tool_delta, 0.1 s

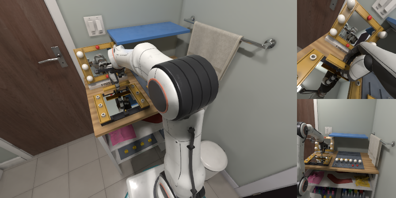R -216 504 640, -1 100 4, -46 -4 89, 29, tips 22 40 177, 33 90 179, 9 91 178, -14 61 79, -31 59 72. Base. Head -20 45. Camera 584, 0 71 71, 100 0 0

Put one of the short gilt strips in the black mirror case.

R511498508500501500485t501512497i499493498m500495498r499500500l501500500 B500500500 E500500
